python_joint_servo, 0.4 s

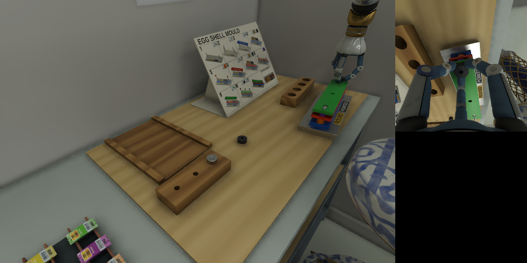R joints 16 56 -59 86 50 67 131, 389 -413 105, 0 0 -100, -82 58 0, 24, tips 0 -19 146, 19 5 146, -18 11 146. Torso joints 549. Base. Camera 203 545 425, 60 -58 -55, -72 -69 -5
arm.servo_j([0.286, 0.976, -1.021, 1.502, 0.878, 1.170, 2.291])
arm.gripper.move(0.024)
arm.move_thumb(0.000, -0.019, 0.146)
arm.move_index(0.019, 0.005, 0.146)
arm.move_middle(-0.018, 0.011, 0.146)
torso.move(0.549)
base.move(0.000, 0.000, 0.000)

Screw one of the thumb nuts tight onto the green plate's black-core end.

arm.servo_j([0.263, 1.000, -1.068, 1.509, 0.922, 1.192, 2.575])
arm.gripper.move(0.009)
arm.move_thumb(0.000, -0.005, 0.139)
arm.move_index(-0.006, 0.006, 0.135)
arm.move_middle(-0.001, -0.006, 0.135)
